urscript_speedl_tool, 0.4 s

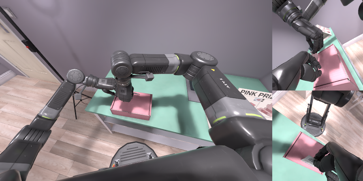R -24 404 297, 17 77 62, -22 64 -74, 0, tips 15 38 124, 21 50 125, 4 51 124, -13 47 122, -28 49 109. L -113 445 319, 34 94 8, -94 35 -3, 2, tips 15 -39 124, 21 -56 125, 4 -55 125, -12 -56 122, -27 -58 109. Base. Head -10 50. Camera 1388, 1 79 62, 100 -1 0

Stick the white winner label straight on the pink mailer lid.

speedl(in_tool([0.003, 0.050, 0.042, 0.00, -0.11, -0.14]), a=5) # right
rq_move(254) # right
set_thumb([0.000, 0.000, 0.000]) # right
set_index([0.000, 0.000, 0.000]) # right
set_middle([0.000, 0.000, 0.000]) # right
set_ring([0.000, 0.000, 0.000]) # right
set_little([0.000, 0.000, 0.000]) # right
speedl(in_tool([-0.005, -0.017, 0.015, -0.04, 0.02, 0.05]), a=5) # left
rq_move(249) # left
set_thumb([0.000, 0.000, 0.000]) # left
set_index([0.000, 0.000, 0.000]) # left
set_middle([0.000, 0.000, 0.000]) # left
set_ring([0.000, 0.000, 0.000]) # left
set_little([0.000, 0.000, 0.000]) # left
set_base([0.000, 0.000, 0.000])
set_head([0.00, 0.00])
